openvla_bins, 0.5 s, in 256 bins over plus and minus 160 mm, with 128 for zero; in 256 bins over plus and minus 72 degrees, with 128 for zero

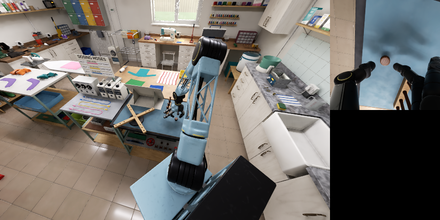R 119 63 1128, 1 68 73, -100 -5 6, 48, tips 0 -38 176, 30 120 161, 0 33 177, -30 125 157. Base. Camera 948, 0 -68 -73

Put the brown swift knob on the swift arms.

128 140 140 128 128 128 81 128 128 128 128 128 128 128 128 128 128 128 128 128 128 128
